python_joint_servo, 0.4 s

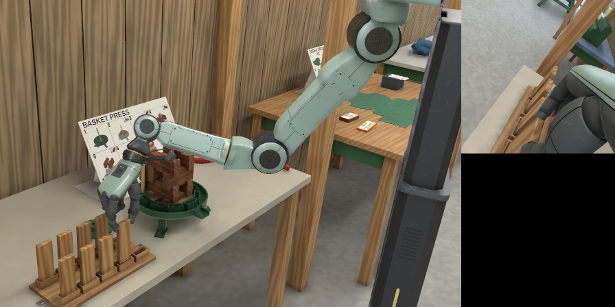R joints -20 28 75 32 -84 -50, 610 320 159, -8 3 -100, 28 96 0, 20, tips 20 30 149, 20 84 150, 8 53 76, -13 51 68. Torso joints 748. Base. Camera -31 1373 930, 29 -86 -41, -93 -35 8
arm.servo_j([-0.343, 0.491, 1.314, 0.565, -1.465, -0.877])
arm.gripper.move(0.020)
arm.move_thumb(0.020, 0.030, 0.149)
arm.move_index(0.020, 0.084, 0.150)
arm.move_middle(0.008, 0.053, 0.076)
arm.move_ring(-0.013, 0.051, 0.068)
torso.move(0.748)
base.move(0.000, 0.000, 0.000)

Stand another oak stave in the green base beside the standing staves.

arm.servo_j([-0.272, 0.496, 1.432, 0.579, -1.595, -0.855])
arm.gripper.move(0.005)
arm.move_thumb(0.021, 0.042, 0.146)
arm.move_index(0.021, 0.072, 0.148)
